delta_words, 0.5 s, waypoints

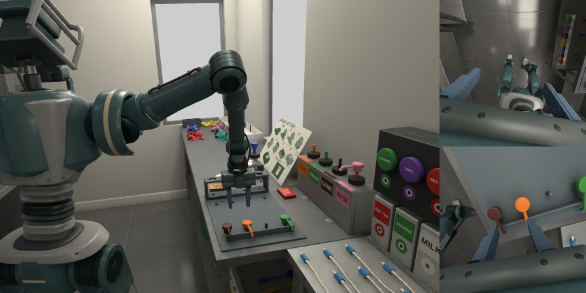R 44 468 891, 1 100 0, 100 -1 10, 50. L -614 108 1069, 0 100 0, 100 0 -8, 110. Base. Camera 595, -1 28 96, 100 5 0

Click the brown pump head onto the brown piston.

R left 46 down 44 away 2 ccw 5 tipleft 1 L down 1 near 1 B500501500
